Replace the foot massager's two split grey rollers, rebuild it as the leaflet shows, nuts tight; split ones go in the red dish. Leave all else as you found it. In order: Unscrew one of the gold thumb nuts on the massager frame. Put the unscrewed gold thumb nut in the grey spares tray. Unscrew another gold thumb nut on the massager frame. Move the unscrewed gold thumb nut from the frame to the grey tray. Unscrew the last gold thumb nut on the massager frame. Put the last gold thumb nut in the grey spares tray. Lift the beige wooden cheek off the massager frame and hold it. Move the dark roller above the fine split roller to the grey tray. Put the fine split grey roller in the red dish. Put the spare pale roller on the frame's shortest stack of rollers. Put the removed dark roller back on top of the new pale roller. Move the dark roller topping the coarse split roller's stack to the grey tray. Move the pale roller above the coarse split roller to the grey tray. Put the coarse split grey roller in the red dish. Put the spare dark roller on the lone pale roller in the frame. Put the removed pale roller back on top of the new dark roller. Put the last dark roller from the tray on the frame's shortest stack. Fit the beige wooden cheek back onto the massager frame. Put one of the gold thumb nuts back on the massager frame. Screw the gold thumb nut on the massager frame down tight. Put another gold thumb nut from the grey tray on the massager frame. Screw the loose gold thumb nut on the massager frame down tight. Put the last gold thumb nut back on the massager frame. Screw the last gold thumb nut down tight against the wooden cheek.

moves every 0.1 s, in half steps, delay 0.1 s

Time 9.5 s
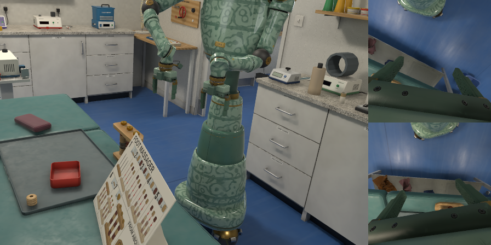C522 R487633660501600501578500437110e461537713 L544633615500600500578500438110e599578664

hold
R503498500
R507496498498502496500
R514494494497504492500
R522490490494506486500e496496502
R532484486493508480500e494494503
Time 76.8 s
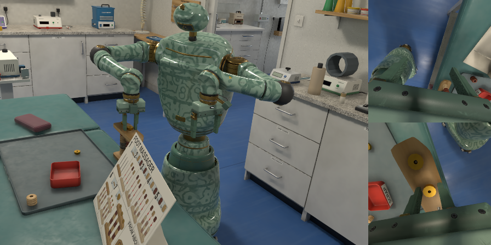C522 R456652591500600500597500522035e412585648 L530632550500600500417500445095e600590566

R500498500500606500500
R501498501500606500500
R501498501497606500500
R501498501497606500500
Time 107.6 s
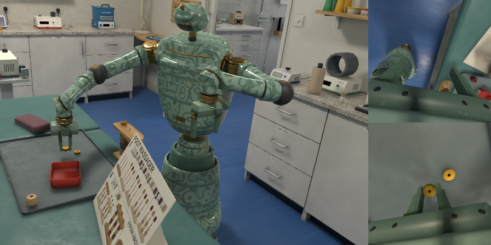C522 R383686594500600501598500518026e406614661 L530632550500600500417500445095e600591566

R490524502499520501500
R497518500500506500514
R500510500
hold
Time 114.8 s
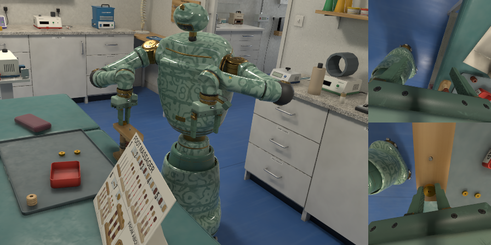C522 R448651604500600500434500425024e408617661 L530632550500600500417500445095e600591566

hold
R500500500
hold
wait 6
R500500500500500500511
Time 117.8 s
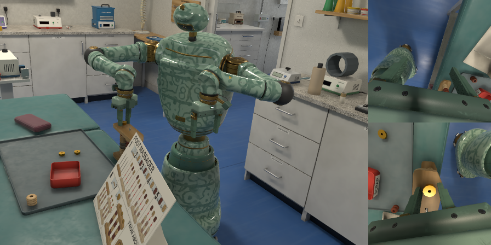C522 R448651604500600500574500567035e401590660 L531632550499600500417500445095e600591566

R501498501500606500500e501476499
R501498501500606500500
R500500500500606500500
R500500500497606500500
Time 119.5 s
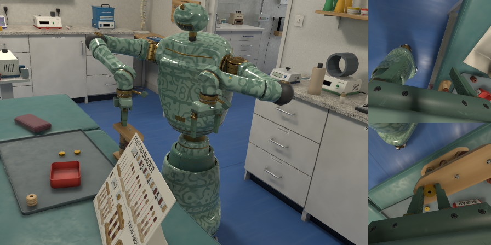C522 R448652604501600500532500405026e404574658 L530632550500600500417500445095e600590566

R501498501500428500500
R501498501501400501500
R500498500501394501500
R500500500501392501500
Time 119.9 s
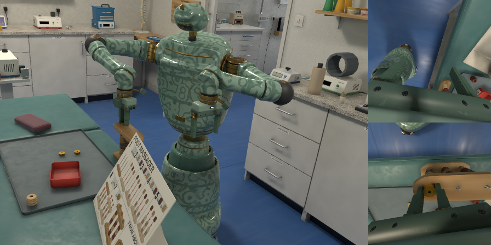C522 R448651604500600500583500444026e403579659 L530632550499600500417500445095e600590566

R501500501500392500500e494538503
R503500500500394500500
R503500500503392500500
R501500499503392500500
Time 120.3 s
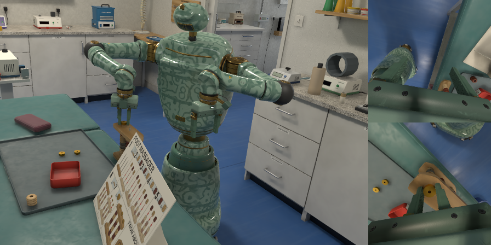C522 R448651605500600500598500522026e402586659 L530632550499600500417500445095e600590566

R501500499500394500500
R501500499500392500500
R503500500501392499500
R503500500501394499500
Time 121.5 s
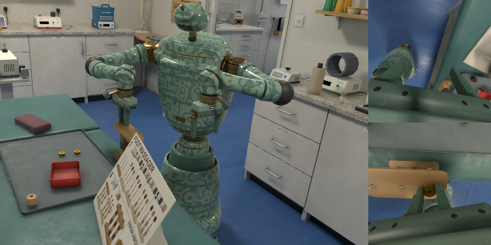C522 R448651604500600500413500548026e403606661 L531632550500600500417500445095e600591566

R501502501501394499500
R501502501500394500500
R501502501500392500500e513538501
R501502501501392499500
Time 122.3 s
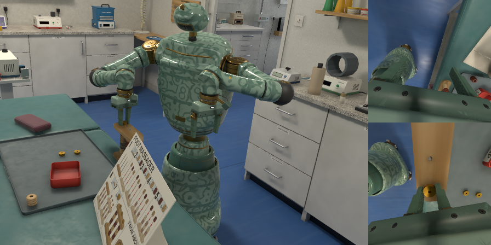C522 R448651604500600500434500425026e407617661 L531632550499600500417500445095e600591566

hold
R501502501500500500510
R501502501500500500509
hold
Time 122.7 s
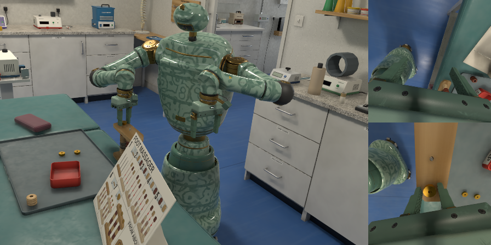C522 R448651604500600500435500424036e407617661 L530632550500600500417500445095e600591566

hold
R500500500500510500500
R500500500500550500500e496490499
R499498501500588500500
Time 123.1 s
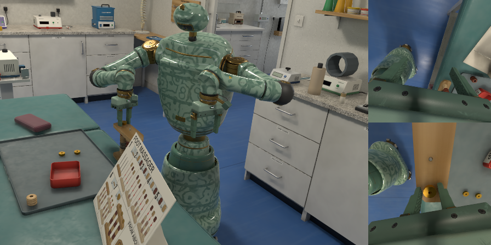C522 R448652604500600500424500436035e407616661 L530632550499600500417500445095e600591566

R499498501499604501500
R500498500499606501500
R501498501499608499500e492472500
R501498501499608499500
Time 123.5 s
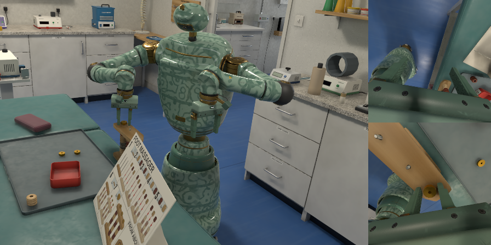C522 R448652604500600500400500510035e404609661 L531632550499600500417500445095e600590566

R499498501499606501500
R499498501499606501500
R500498500500606500500
R501498501499606499500e496476499
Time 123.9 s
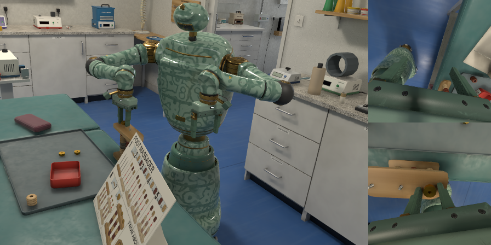C522 R448652604500600500438500578035e402602661 L530632550500600500417500445095e600590566

R501498501497606500500
R500500500499608501500
R500498500500606500500
R501498501500606500500
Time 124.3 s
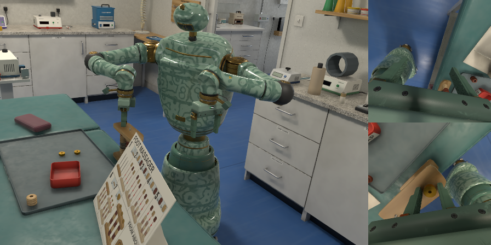C522 R448652604499600500513500599035e402596660 L530632550500600500417500445095e600590566

R500498503499608499500
R501498501499608499500
R500498500500606500500
R500498500500606500500e501476496
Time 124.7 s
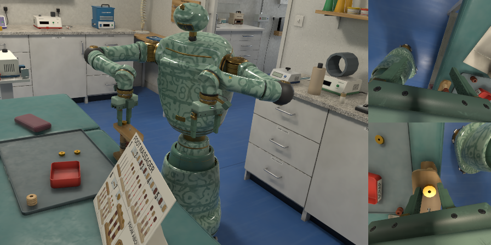C522 R448652604500600500581500559035e402589660 L530632550500600500417500445095e600590566

R500498500499606501500
R500500503497606500500
R501498501499606499500
R501498501499606499500
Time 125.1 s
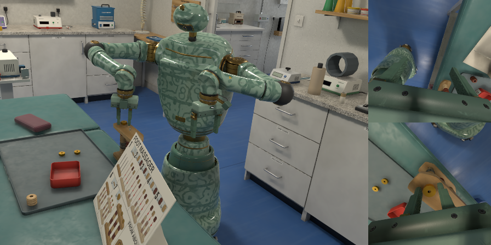C522 R448652604500600500599500483035e402583659 L530632550499600500417499445095e600591566

R500498500500608500500
R500498500500606500500
R501498501499606499500
R501498501497596500500
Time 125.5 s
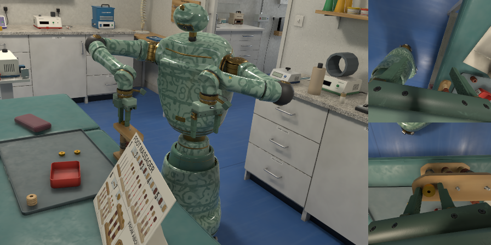C522 R448652604500600500556500417035e404576658 L531632550500600500417500445095e600591566

R499498501500558500500
hold
R501498501500502500500
R501498501499500501486
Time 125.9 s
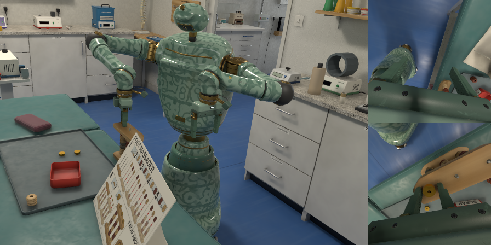C522 R448651604500600501532500405035e405573658 L530632550500600500417500445095e600591566

hold
hold
hold
R500500500500488500494
R500500500501450499500
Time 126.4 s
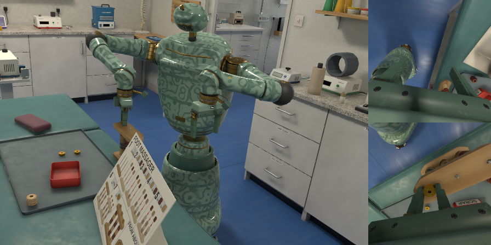C522 R448651605500600500533500406026e404574658 L530632550499600500417500445095e600591566

R500500500501412499500
R500500500500396500500
R500500500500394500500e493540502
R500500500501392501500
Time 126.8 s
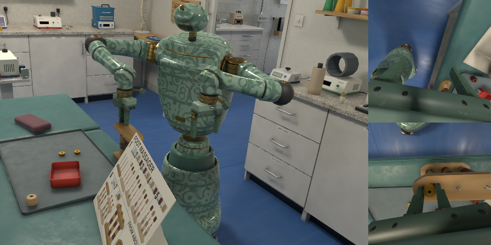C522 R448651605500600500583500444026e402580659 L530632550499600500417500445095e600591566

R501500501501392501500
R501500501500392500500
R501500501501394499500
R501502501503394500500
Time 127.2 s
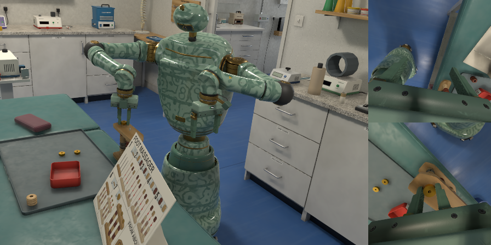C522 R448651604500600500598500522026e401587660 L530632550499600500417500445095e600591566

R501502501501394501500
R501502501500394500500
R501502501501392499500
R501502501501392499500
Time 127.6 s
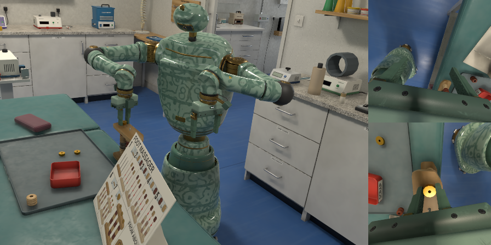C522 R448651604500600500553500585026e401593660 L530632550499600500417500445095e600591566

R501502501500394500500
R501502501500394500500e504536501
R501502501501392501500
R501502501501392501500
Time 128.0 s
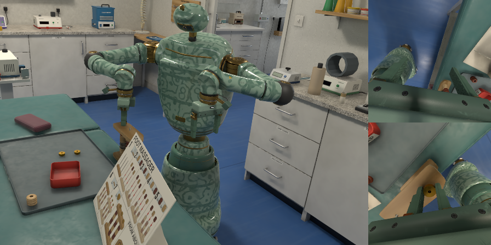C522 R448651604500600500475500597026e402599661 L531632550499600500417500445095e600591566

R501502501501394499500
R501502501501394499500e509538502
R501502501503394500500
R501504501500394500500
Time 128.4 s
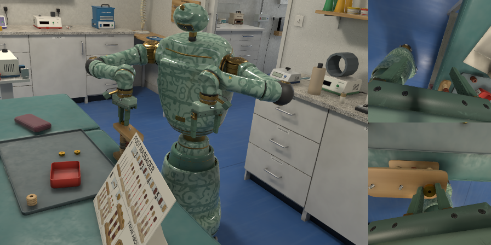C522 R448651604500600500413500549026e403606661 L530632550499600500417500445095e600591566

R501504501500392500500
R501504501503392500500
R501504501503392500500e514538499
R501504501501392499500
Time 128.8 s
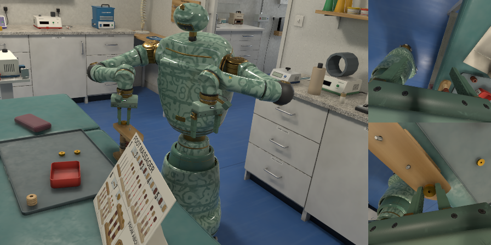C522 R448651604500600500404500470026e406613661 L531632550499600500417500445095e600591566

R501504501500404500500
R501504501500444500500
R501504501500480500500
hold
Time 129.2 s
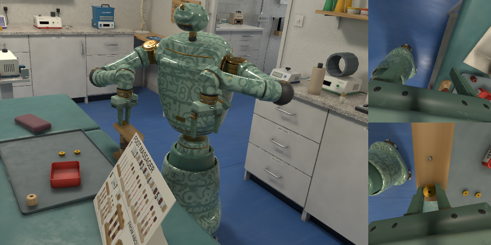C522 R448651604500600500434500425026e407617661 L531632550499600500417499445095e600591566

hold
R500500500500500500500
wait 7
R500500500500500500510
hold
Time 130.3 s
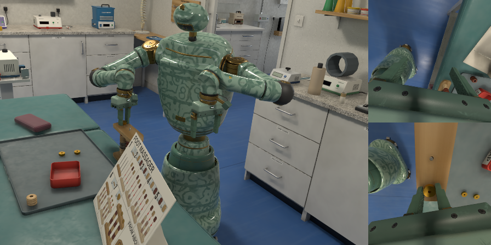C522 R448651604500600500435500424026e407617661 L531632550499600500417500445095e600591566

hold
R501498501
R501498501500502500500
R501500501500534500500
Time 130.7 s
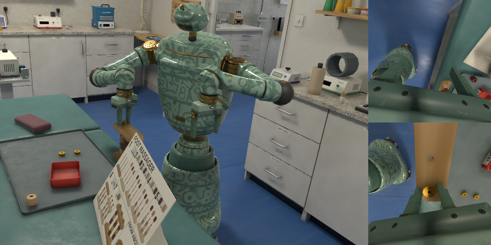C522 R448651604500600500435500424036e407617661 L531632550499600500417500445095e600591566

R501502501500576500500
R501502501500600500500
R501500501497606500500e489472501
R499498501497608500500
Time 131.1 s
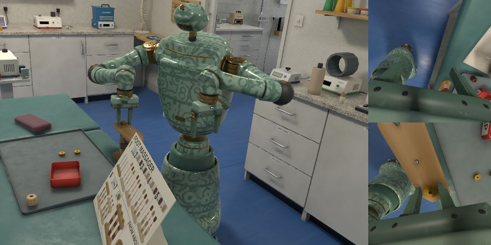C522 R448652604500600500402500481036e405611661 L531632550499600500417500445095e600591566

R499498501500608500500
R500498500500606500500
R501498501499606501500e493474499
R501498501497606500500
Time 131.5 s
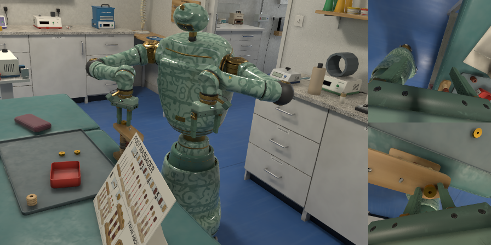C522 R448651604500600500419500558036e403604661 L531632550499600500417500445095e600591566

R500498500499606499500
R500498500500608500500
R499498501500608500500
R501498501499606501500
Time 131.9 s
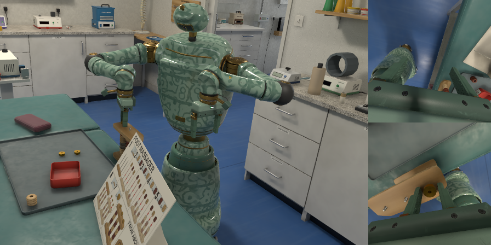C522 R448651604500600500486500599036e402597660 L531632550499600500417500445095e600591566

R501498501499606501500
R501498501499606499500
R500498500499606499500e500478500
R500498500500606500500
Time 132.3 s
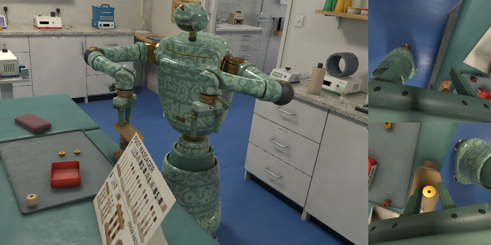C522 R448651604500600500561500579036e401591660 L531632550500600500417500445095e600591566

R501498501500608500500
R501498501497606500500
R500498500497606500500
R499498501500608500500
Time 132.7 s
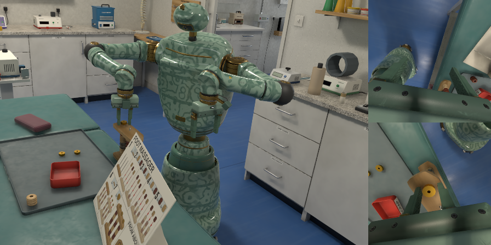C522 R448651604500600500599500510036e402584659 L530632550500600500417500445095e600591566

R500498503500606500500
R501498501499606499500
R501498501499606499500
R500498500499606499500
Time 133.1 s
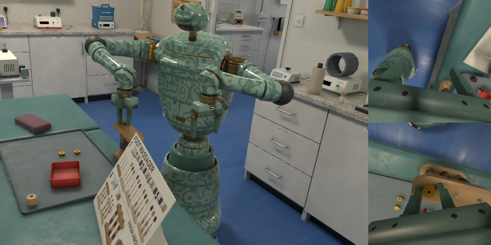C522 R448651604500600500576500435036e403577658 L530632550500600500417500445095e600590566

R500498500500604500500
R501498501500574500500
R501498501499532501500
hold
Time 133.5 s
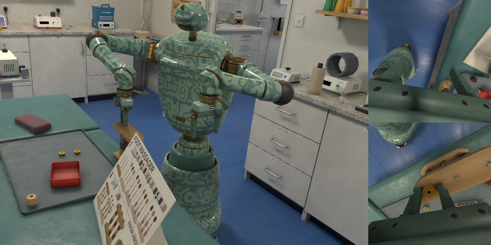C522 R448651604500600500533500405036e405572658 L531632550499600500417500445095e600590566

R500498500500500500485
hold
hold
hold
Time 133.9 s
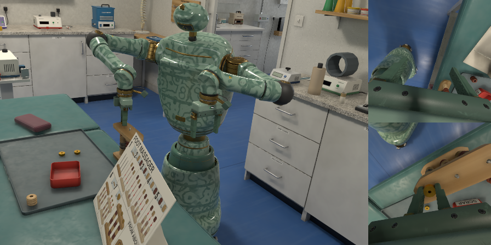C522 R448651604500600500532500405024e405572658 L530632550500600500417500445095e600590566

R501498501500498500500
R501500501500468500500
R501500501500424500500
R501500501501398499500
R501500501501394499500e489538506
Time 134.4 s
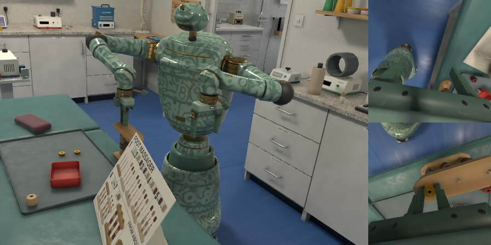C522 R448651605500600500564500423024e404576658 L530632550499600500417500445095e600590566

R500500500500392500500
R501500499501392501500
R501500499501392501500
R501500499500392500500
